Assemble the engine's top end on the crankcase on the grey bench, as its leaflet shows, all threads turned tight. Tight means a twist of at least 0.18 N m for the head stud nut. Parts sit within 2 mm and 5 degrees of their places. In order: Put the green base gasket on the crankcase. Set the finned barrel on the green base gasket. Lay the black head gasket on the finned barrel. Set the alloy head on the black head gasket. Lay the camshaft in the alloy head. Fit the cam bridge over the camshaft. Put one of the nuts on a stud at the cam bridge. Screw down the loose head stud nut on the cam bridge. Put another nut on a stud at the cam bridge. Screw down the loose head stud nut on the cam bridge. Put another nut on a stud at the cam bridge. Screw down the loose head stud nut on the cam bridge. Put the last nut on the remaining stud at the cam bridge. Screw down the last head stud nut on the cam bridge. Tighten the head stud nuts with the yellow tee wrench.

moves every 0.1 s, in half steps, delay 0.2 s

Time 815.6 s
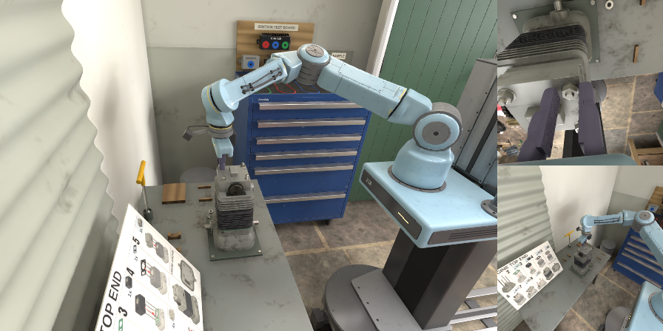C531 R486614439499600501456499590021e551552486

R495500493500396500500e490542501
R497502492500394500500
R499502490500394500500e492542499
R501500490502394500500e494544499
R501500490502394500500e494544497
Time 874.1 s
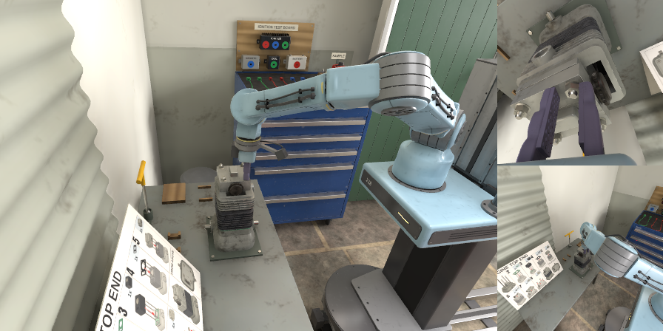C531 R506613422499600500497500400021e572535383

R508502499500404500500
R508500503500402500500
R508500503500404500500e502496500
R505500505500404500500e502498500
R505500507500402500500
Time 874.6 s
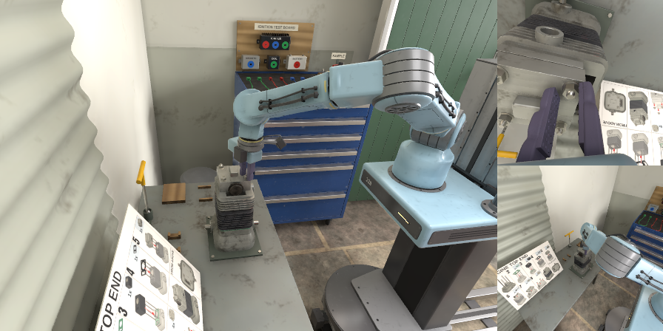C531 R508613422499600500568501426021e573533382

R503500508500404500500e498482516
R501500508500404500500e496466530
R499500508500404500500e496468530
R499500508500404500500e495482522
R497500508500402500500e496488516
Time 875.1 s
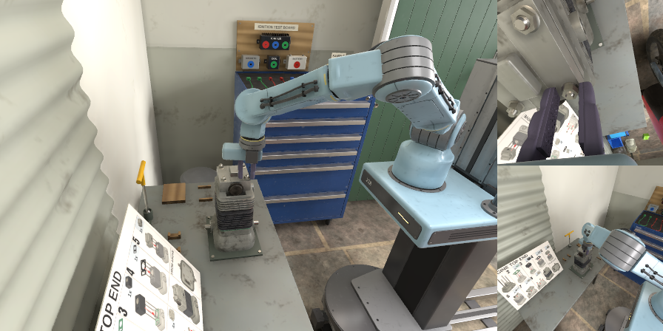C531 R508613424499600500600501509021e573529386

R495498507500404500500e494490515
R495500505498402500500e494490515
R493500505500400500500
R491500505500400500500
R492500501500398500500
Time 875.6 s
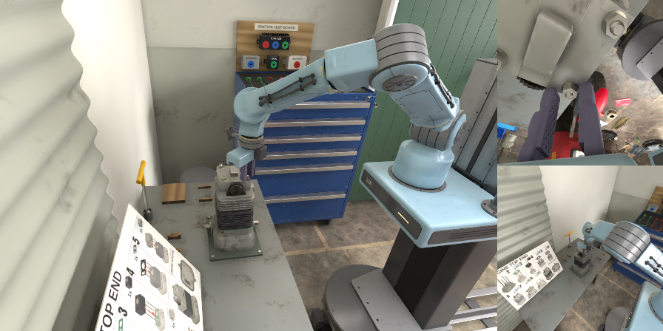C531 R507613426499600500544500590021e571525391

R492500501500396500500
R492500499500396500500
R490500497500394500500
R490498497500396500500
R495500493500394498500
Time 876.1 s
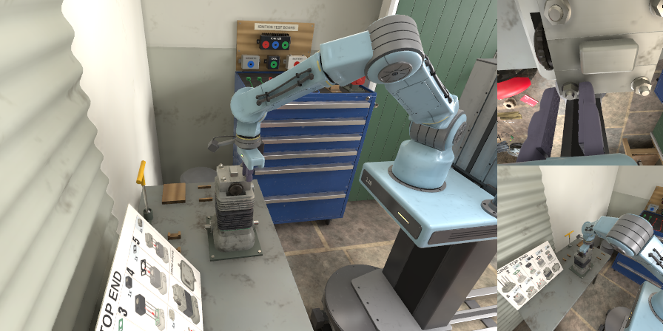C531 R505614426499600501459499591021e570523396

R495500493500396500500
R495500491500394500500e498490516
R499500492500394500500e500490516
R505500493500394500500e502486518
R509498495500402500479
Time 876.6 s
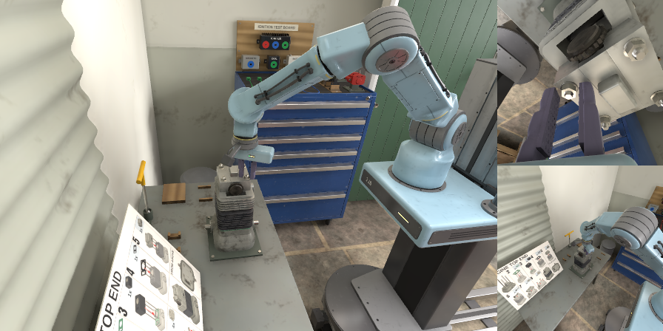C531 R504614424499600501400499504021e569519402

R504500497500438500500
R502502498
hold
hold
hold
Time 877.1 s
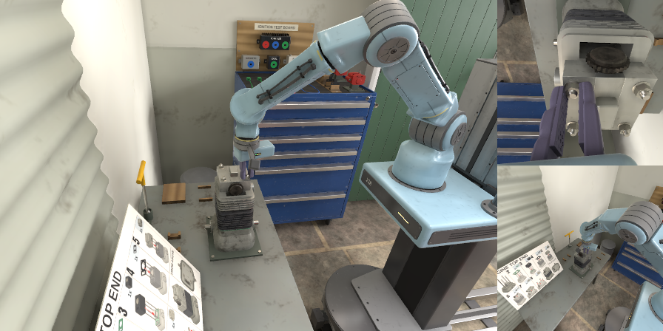C531 R505614423499600500410499457013e569517405

hold
hold
R500500502500544498500
R500500504500590498500
R500500504500604500500
R501500504500606500500
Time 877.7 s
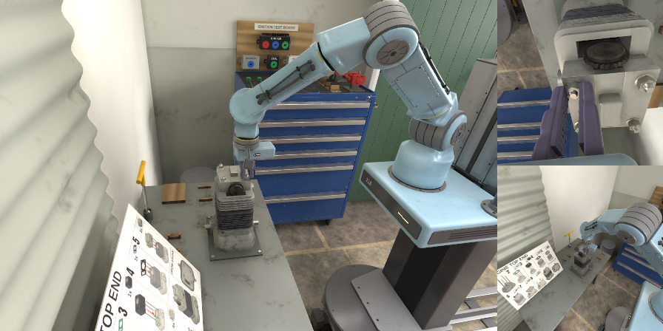C531 R505614424499600500402500480012e569517404

R502500504500606500500
R503500504500604500500
R504500502500606500500
R504500502500606500500
R504500500502604500500
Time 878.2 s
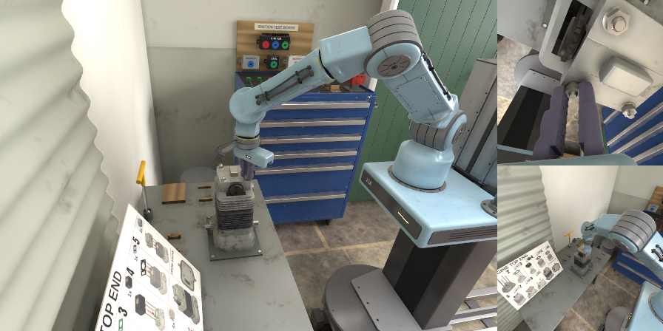C531 R505614425500600500430500572012e570521398

R504500500502602500500
R504500500500600502500
R504500499500600502500e505514478
R504500499500600500500
R502500498502600500500
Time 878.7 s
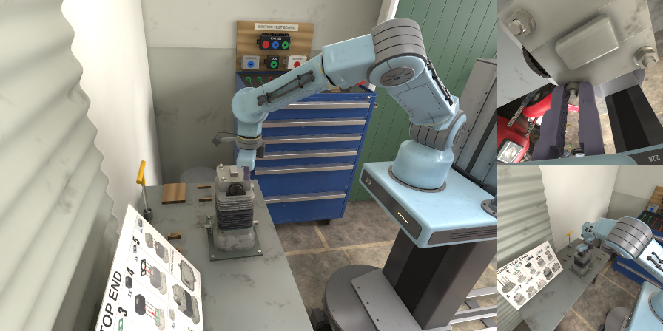C531 R507614425499600500530500596012e571525392

R502500496502600500500e505520476
R502500496500598500500
R500500496500596500500
R500500496502598500500
R499500496502598500500e502514484
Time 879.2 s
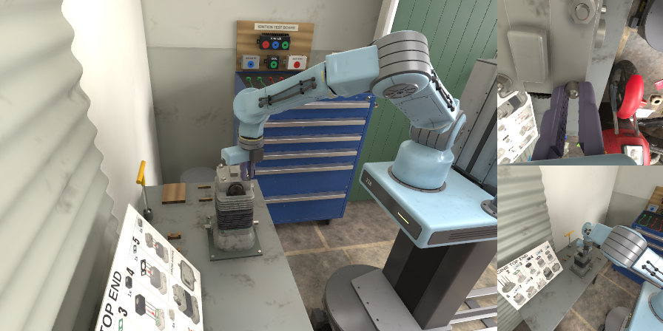C531 R508614424499600500594501533012e572528388

R499500496500594500500
R499500496500598500500
R498500498500596500500
R496500498500594500500
R496500498500594500500e499514492
